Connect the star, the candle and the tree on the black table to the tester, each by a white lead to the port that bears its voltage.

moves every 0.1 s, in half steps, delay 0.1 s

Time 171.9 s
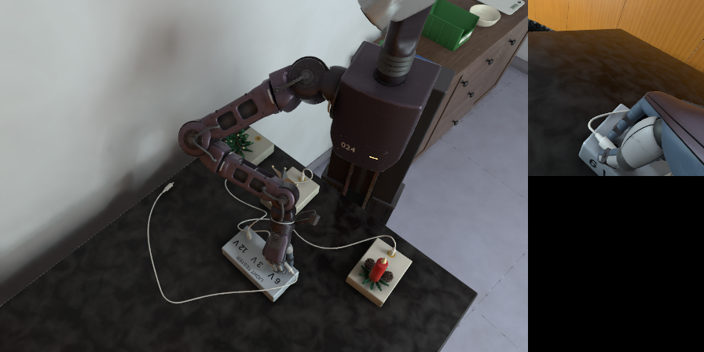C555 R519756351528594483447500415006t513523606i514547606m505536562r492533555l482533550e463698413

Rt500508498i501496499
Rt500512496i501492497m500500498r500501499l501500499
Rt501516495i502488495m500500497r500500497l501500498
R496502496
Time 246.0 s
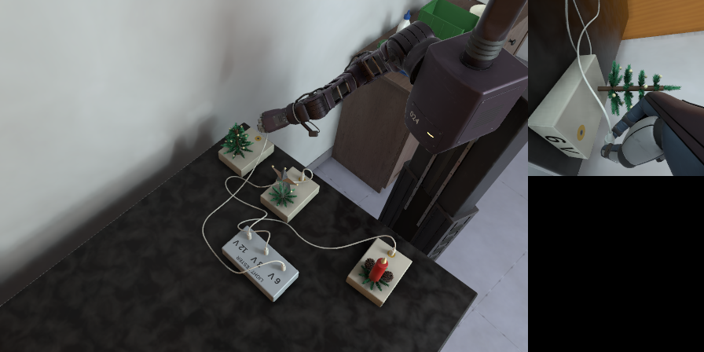C555 R503745466461579547413485454002t512529605i513549607m506537556r492534551l482534545e587720504

R497492510468520495500
R497494508466520495500
R497496506467520493500
R498496504467520493500
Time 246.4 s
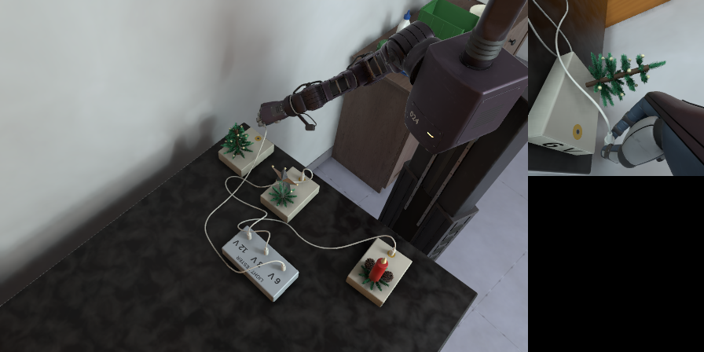C555 R503745468469589534407480468002t512529605i513549606m506537556r492534551l482534545e589721503

R496498502467520493500
R496498502467518493500
R496498500465518493500
R496498500465516493500
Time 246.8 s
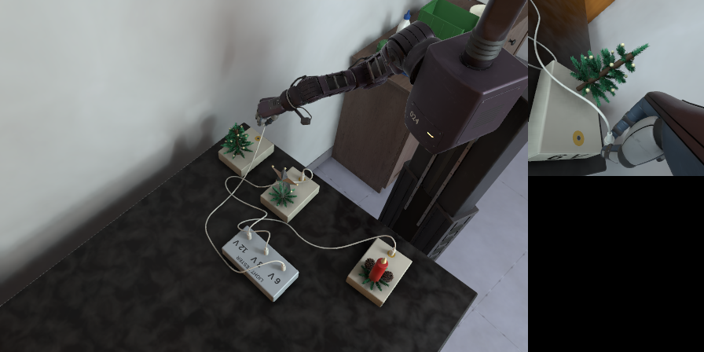C555 R502744468477596515403479486002t512529605i513549606m506537556r492534551l482534545e590723500

R494496499464516495500
R494496499464516495500
R496496500464516495500
R496496502464516495500t502509497i501493498m500500501e506502499
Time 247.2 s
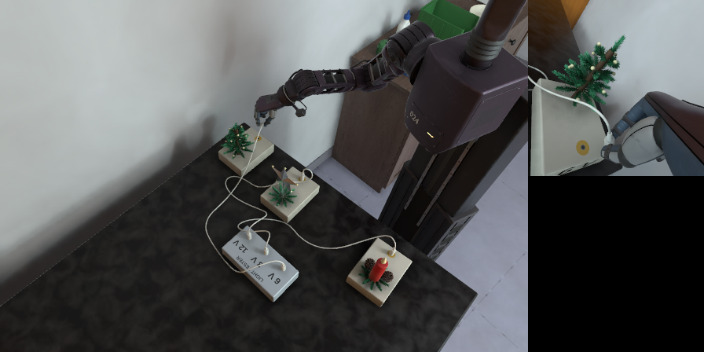C555 R501744467482598490402483504002t512529605i513549606m506537556r492534551l482534545e591724498

R496496502464516495500
R496496502464514497500
R498494504462514496500
R498494504462514496500
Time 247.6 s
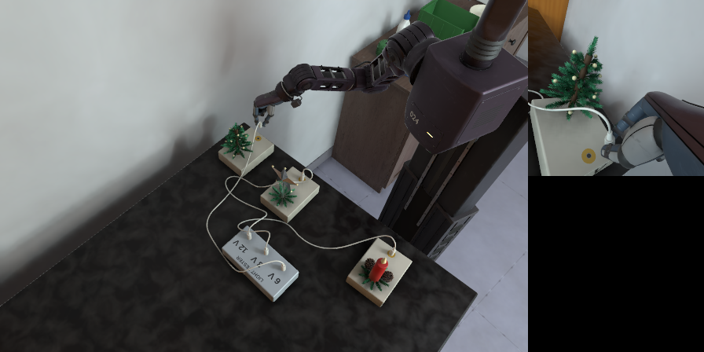C555 R500743467483594469402488517001t513529605i513550607m506537557r492534551l482534545e593725497

R497494506464514499500
R497494506466514499500
R499498508468514499500
R499502506472512499500
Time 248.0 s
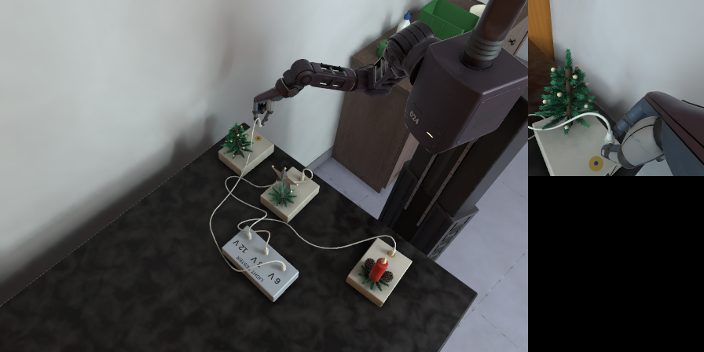C555 R500741469480582446405496530001t513529605i513550607m506537557r492534551l482534545e595726495

R499512506480508500500
R500518504486506501500
R502514502
hold
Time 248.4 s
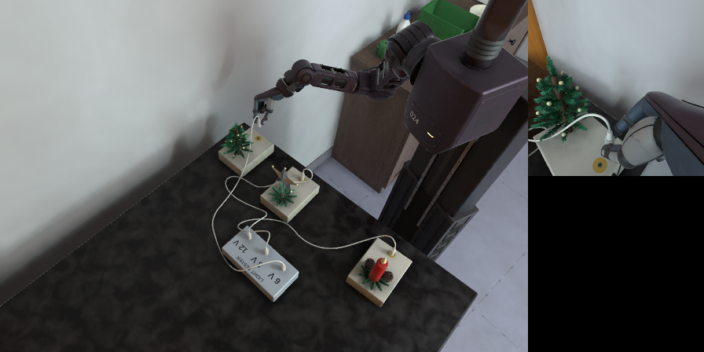C555 R500744470477575439406499534001t513529605i513550607m506537557r492534551l482534545e598727493

hold
hold
R498512484506500505500
R494524473509500507500
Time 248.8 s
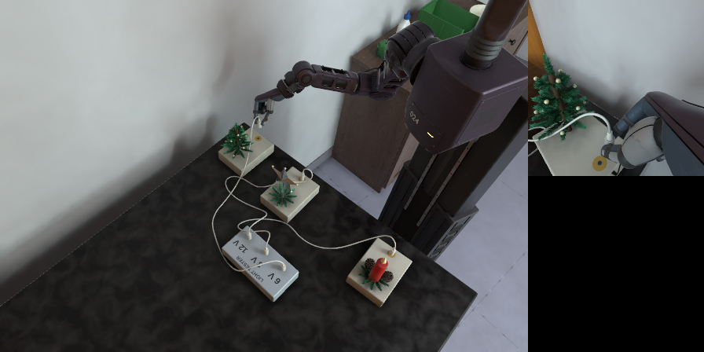C555 R499746468475576440406497535001t513529605i513550607m506537557r492534551l482534545e598728492

R495530471509500509500
R498528478507500507500
R499522488
R500514496
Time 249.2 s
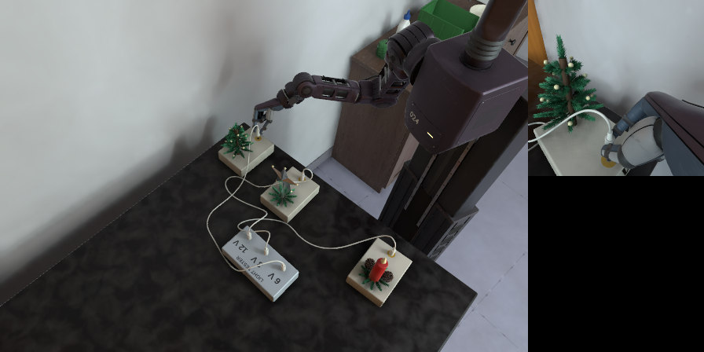C555 R499751465473578443406492534001t513529605i513550607m506537557r492534551l482534545e599730488

R500508500
R500508498
hold
R500502496502500500500
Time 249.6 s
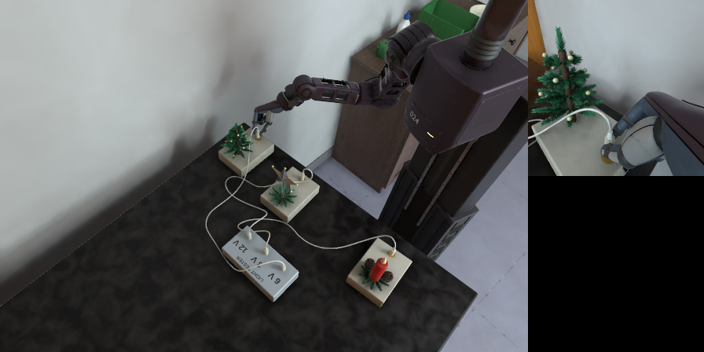C555 R499752465473578443406492534001t513530605i513550607m506537557r492534551l482534545e599730487

Rt501509497i502491497m500500499
Rt501510497i502489497r499501499
R500502498t501511497i502488497m500500498l500500499
R500504498m500500498r500501498
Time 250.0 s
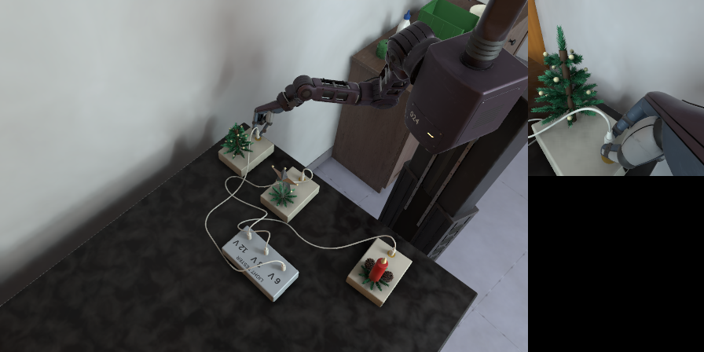C555 R499752465472578444406492534001t513530605i514550607m506537556r491535550l482534545e599730487

R502506498t501514496i502485495m500500498l500501498
R502510498t501515495i502483494m500501498r500501498
R502512496t501517494i502481493
R502514496t501519492i503480492
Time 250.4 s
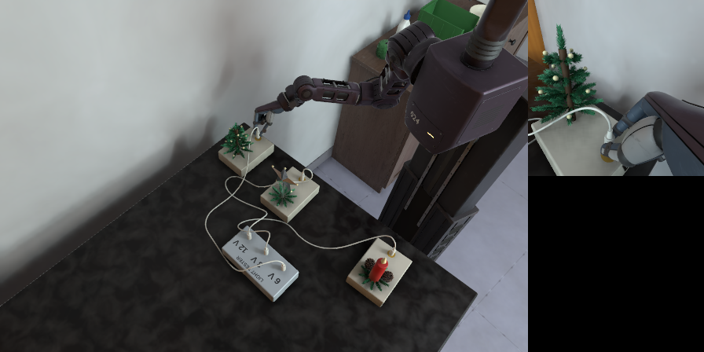C555 R499752465472578444407491534000t514531605i513550607m506538554r492536548l482535543e600730487

R502516496t501520491i504478491m500500499r500500499
Rt501519492
Ri501477490
hold
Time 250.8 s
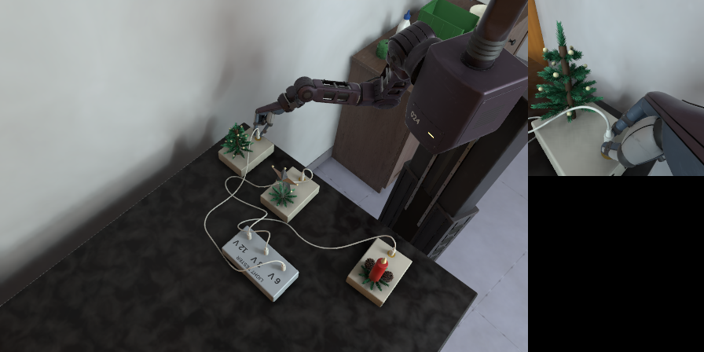C555 R499753465472578444407491534000t514532604i515550607m506538553r492536547l482535543e600730487

hold
R500504496t500510497i500488496
R500498498t499500500i499500500
R498496498t500498500i500502500
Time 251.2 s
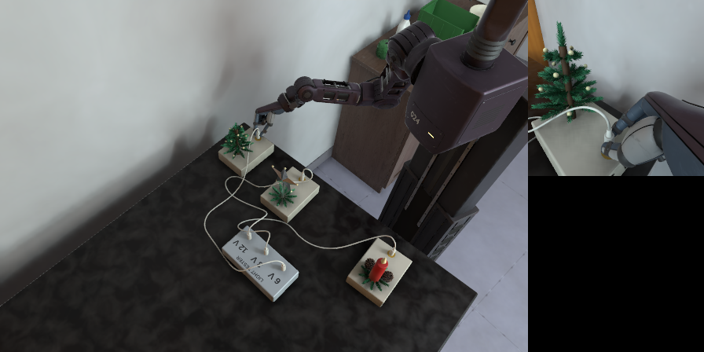C555 R499753465472578444406492534002t513530605i514552607m506538553r492536547l482535543e600730487

R498492498t501496500i501504500
R496488498t500492500i500508499m500499502r500500501l500500501
R496484498t500492500i499505498m500499506r500497503l500499503
R496484498t499496500i498502499m500498506r500498505
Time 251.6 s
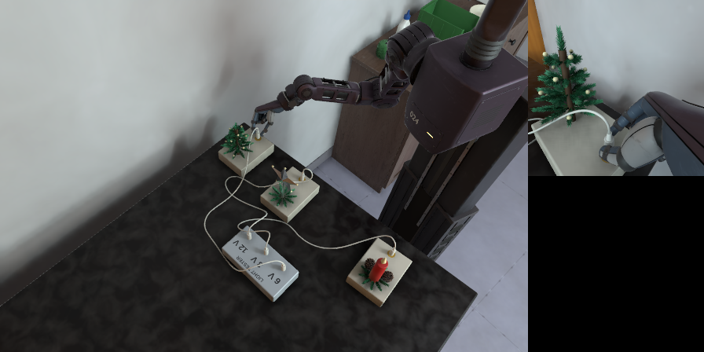C555 R499751465473578444406492534012t514523605i514558606m506537557r492534549l482534545e599730488

R498484498i498498499m500500506r500499503l501499504
R498488498m500500504r500500502
Rm500500502r500500502l500499503
Ri500499500m499500502l500499502
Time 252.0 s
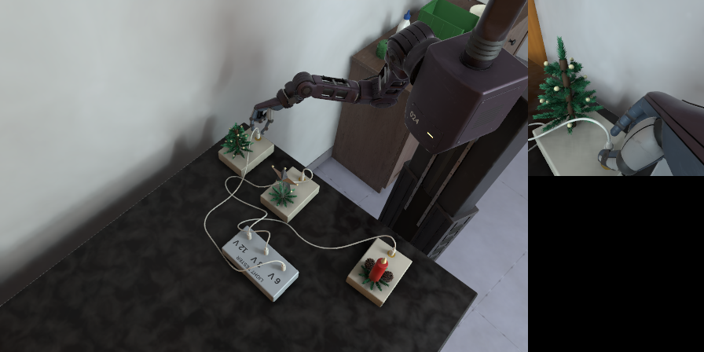C555 R498749465473578444406492534011t513523605i512556605m506536561r492534553l482533549e598730488

Rr500500502
Rr500500502
R500502498t499505500i500495500r500500502l500500501
R500502500
Rt500505500i501494500
Rt500505500i501494500
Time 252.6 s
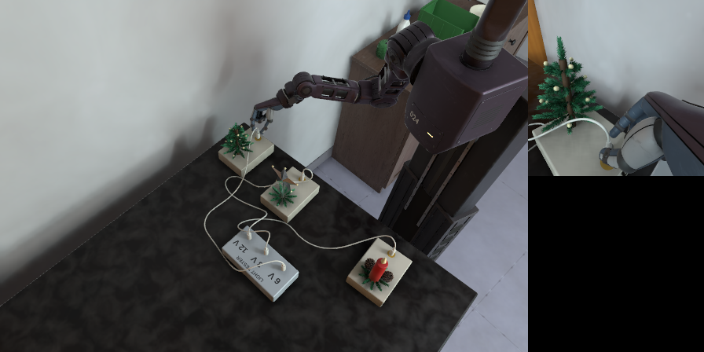C555 R498749466473578444406492534005t512527605i513552606m505536562r492533555l482533550e598730488

Rt500505500i501494500
Rt500505500i500494500
Rt500505500
Rt500504498i501495498
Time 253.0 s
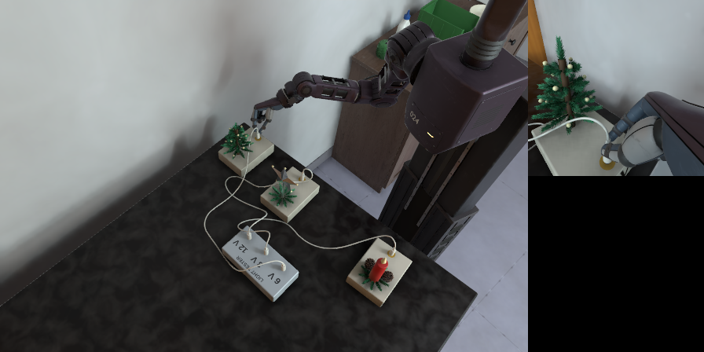C555 R498749466472578444406492534000t513531605i513547606m505536562r492534555l482533550e598730488

Rt501508497i502491496m500500498r500501498l501501498
Rt501511495i502488495m501500497r500500497
Rt501508497i501493497
Rt500505498i500495498m500500497r500500498l500500498
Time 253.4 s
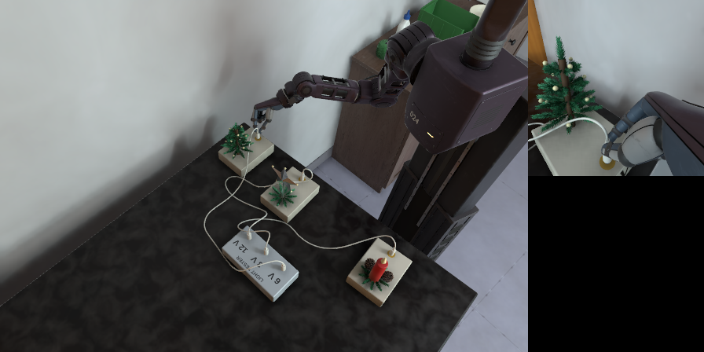C555 R498749466473578444406492534000t513531604i514546605m505536559r492534552l482534548e598730488

Rt500505499m500500497r500500498l500500498
Ri501495499
Rt500503499i500497499m500500501r499500500
Rt500499500i500502500m500499503r500500502l500500501
Rt500496500i499505500m500500504r500500504l500499503
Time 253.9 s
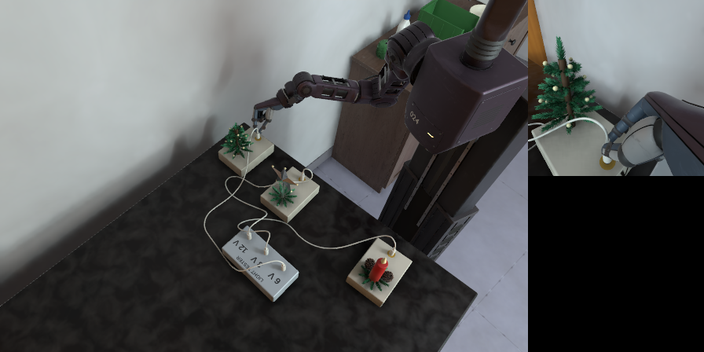C555 R498749466473578444406492534000t513530605i513547606m505536560r492534552l482533547e598730488

Rt500496500i499506500m500501503r500501503l500499503
Rm500500502r500500502
Ri500502500m500500501
hold
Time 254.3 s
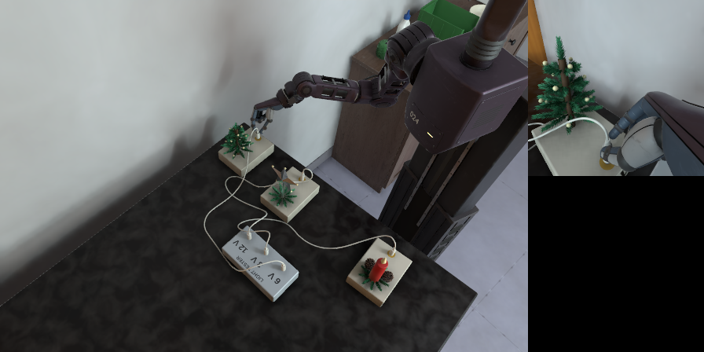C555 R498749466473578444406492534005t512527605i513552606m505536562r492534555l482533550e598730488

hold
R500500496
hold
hold
R498500496
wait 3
Rt500506500i500494500
hold
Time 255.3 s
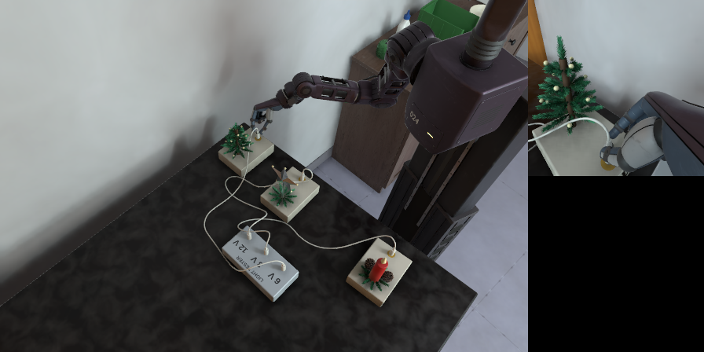C555 R498749465473578444406492534004t513528605i513551606m505536562r492534555l482533550e598730488

Ri501493500
Rt500502499i501496499
Rt500506498i501492497m500500499r500500499
Rt501510496i502489495m500500497r500500497l501500498
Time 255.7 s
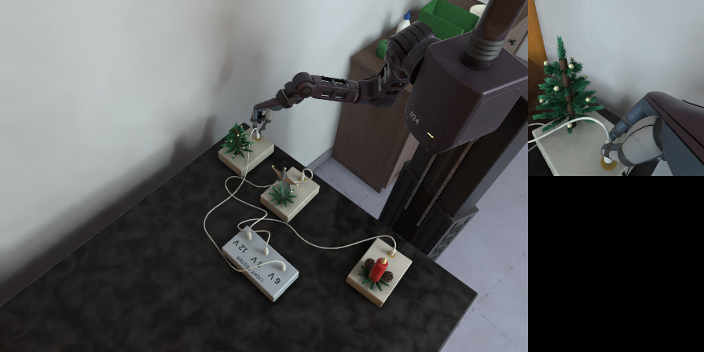C555 R498749465472578444406492534000t513530605i514545606m505536562r492534555l482533550e598730488

Rt501510497i501495497
Rt500507498i500498498m500500497
Rt500505499m500500497r500500498l500500498
Rr500501498
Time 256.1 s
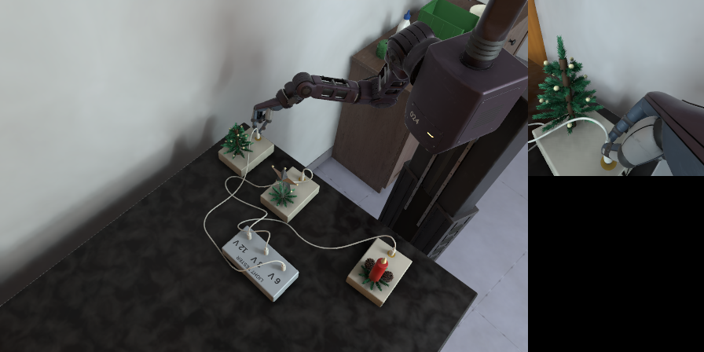C555 R498749465473578444406492534000t513531604i513547605m506536559r492534552l483533548e598730488

Rt500504499l500501499
R500500498
R502502498
R502504498
R502506498
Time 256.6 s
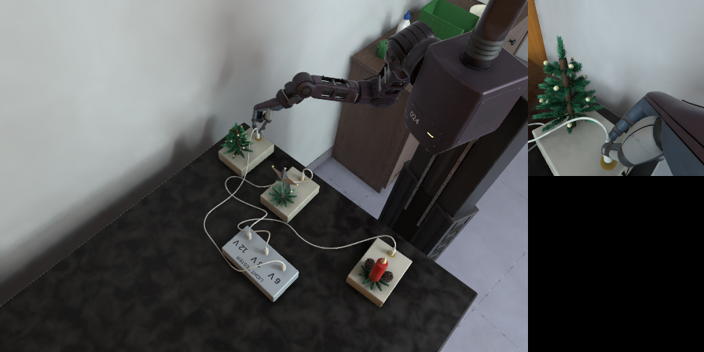C555 R498749465472578444406492534000t513531604i513547605m506536557r492534551l482533546e599730488

R502508498t500505498i501494498l500500499
R502510498t499506498i501493498m500501499r500501499
R502512500t499507497i502492497m500501498
Rt498506498r499501498l500501499
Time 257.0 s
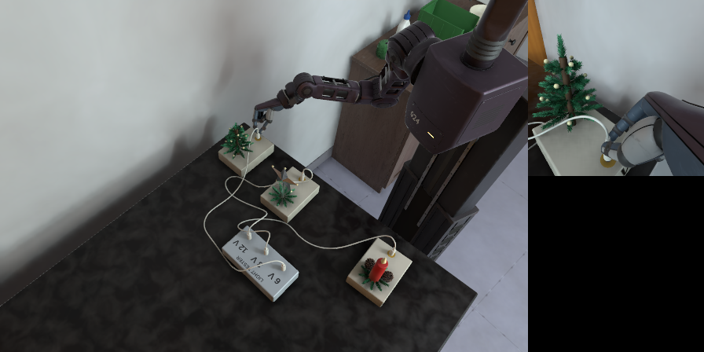C555 R499750466472578444406491534000t514532604i514547605m506537556r492535550l482533546e599730488

R498510498i501492497l500501499
Ri500493498
hold
Rr500500501
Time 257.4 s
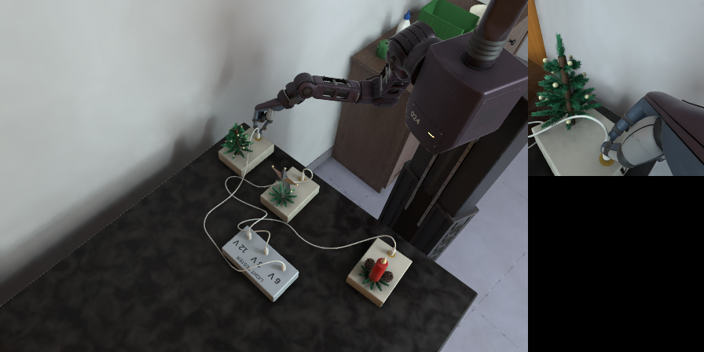C555 R499750466472578444406491534000t514532604i514546605m506537555r491536549l482534545e599730488

R498512496
R498514496
R498518496
R498520496
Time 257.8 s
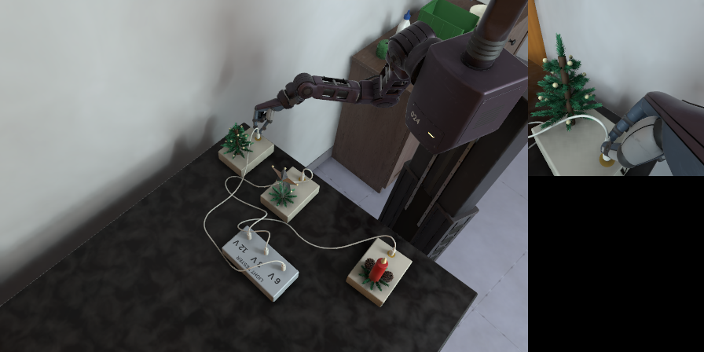C555 R499750466472578444407491534000t515532604i514546605m506537555r491536550l482534545e599730488

R498522496
hold
hold
hold
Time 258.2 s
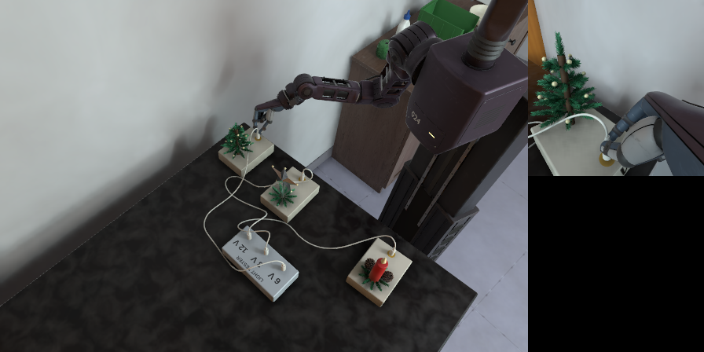C555 R499750466471577443407490534000t516532604i514546605m506537555r491536550l482534545e599730488

R500520496
R502522496
R502524496
R501522494t498506498i501492497m500500501
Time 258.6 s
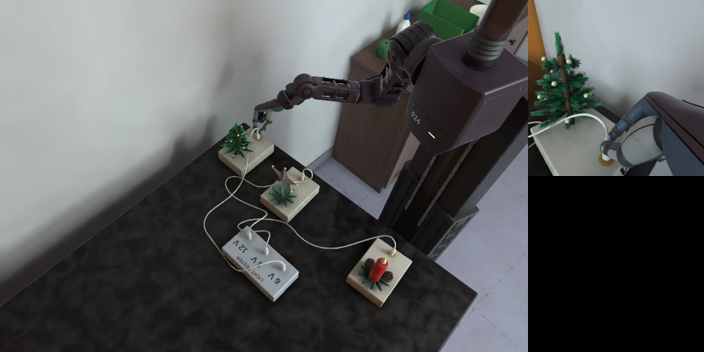C555 R499751466472578444407491534000t515532604i514546605m506537555r491536550l482534545e599730488

R501520494
hold
hold
R500514496l500500501
R500508496r500499501
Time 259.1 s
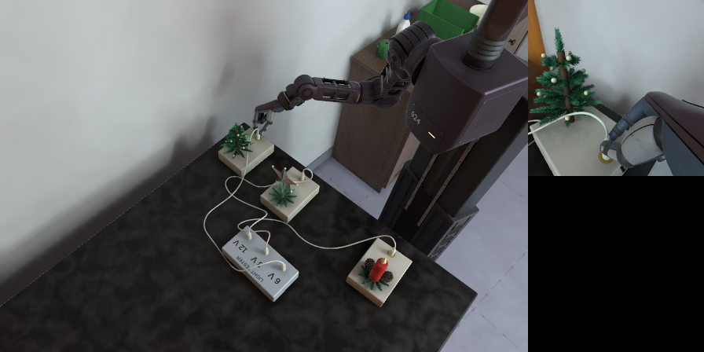C555 R499751466471577444407490534000t516532604i514547605m506537556r491536550l482534545e599730488

R498502498m500499501l501499501
R498496498
R500494498
R500492498
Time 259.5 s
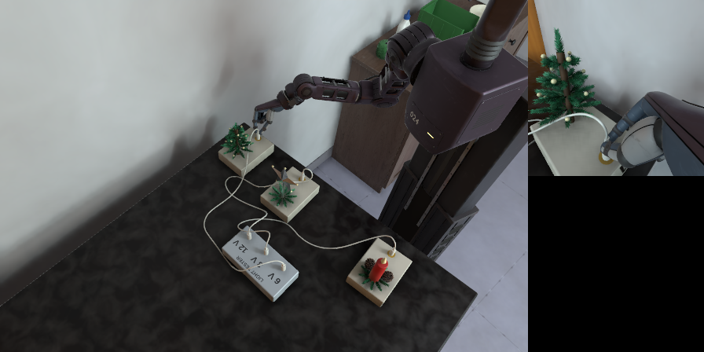C555 R499751466473578444406492534000t514532604i514546605m506536557r491535551l482534546e599730488

Rt500508498
Rt501506498i501494498m500501499r500501499l500501499
Rm500501498r500501498
Rt503504498
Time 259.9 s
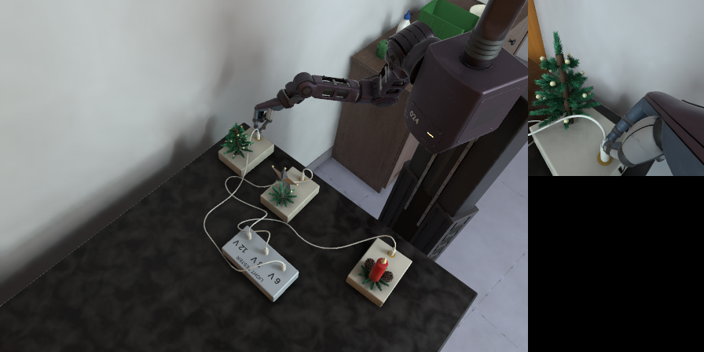C555 R499750467473578444406492534000t513535603i514544605m506537556r491535549l482534545e599730488

Rt503503499
Rt501501500i500498499
Rt499500500i500501500m500500501r500500501
Rt500498500i500503500
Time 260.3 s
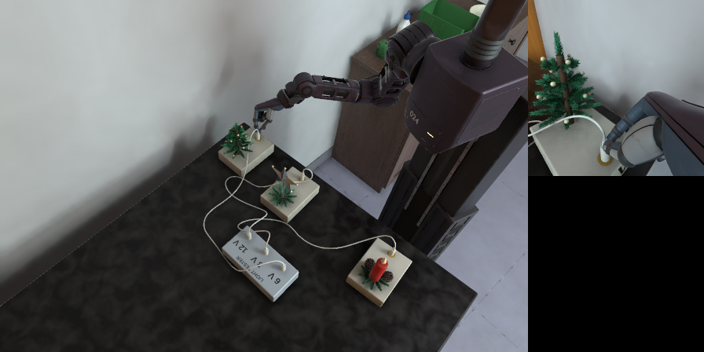C555 R499750466473578444406492534000t513534603i514545605m506537556r491535549l482534545e599730488

Rt500496500i500505500
Rt500488501i499512500m500500501r500500501l500500501
Rt500484501i499512501m500499503r500500502
Rt500490501m500499504l500500501
Rm500500504l501498503
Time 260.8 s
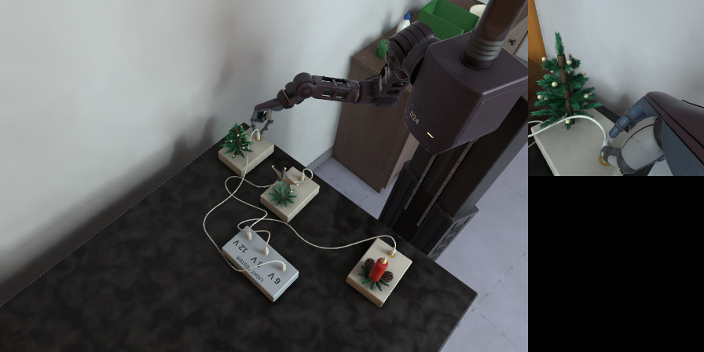C555 R499750466473578444406492534014t513520604i513557605m506537559r492535551l482534546e599730488

Rm500499503r500500502l501499503
Rm500500502l501499502
Rr500500502l500500502
hold
R502492500r500499501
R504478504
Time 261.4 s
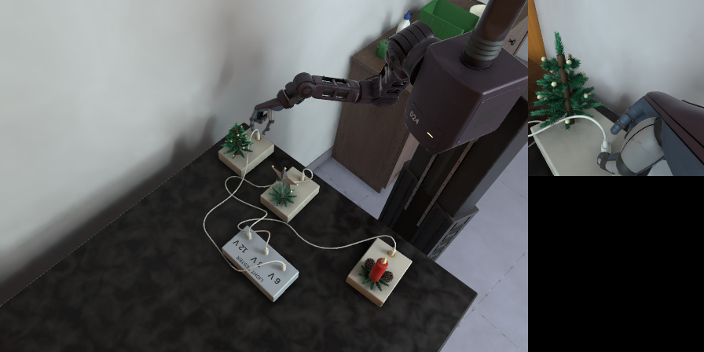C555 R499750466473578444406492534015t513520604i513559605m506536562r492535554l482533550e599730489

R507466511
R509458515r500499501
R507464513
R504480504
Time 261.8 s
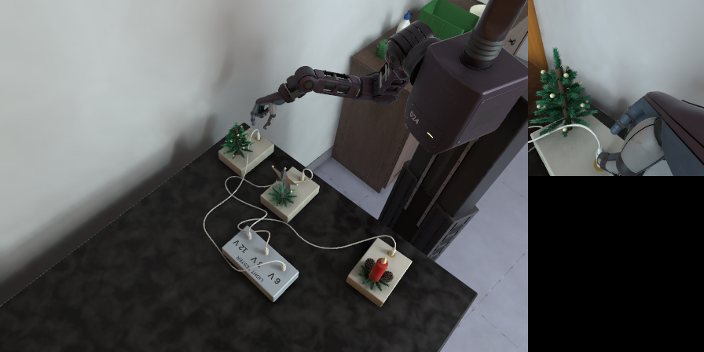C555 R500743469472578444406492534015t513520604i513559605m506536562r492534555l482533550e599728492

hold
hold
hold
R502474502t500488500i500512500
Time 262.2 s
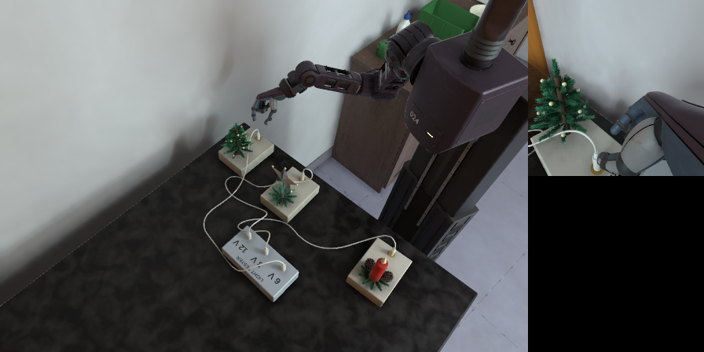C555 R501741469473578444406492534016t513520604i513559606m506536562r492534555l482533550e599728493

R504446504498498502500t500482500i500518500
R505420507496496504500
R506410503493492505500
R503406494491488511500t500497500
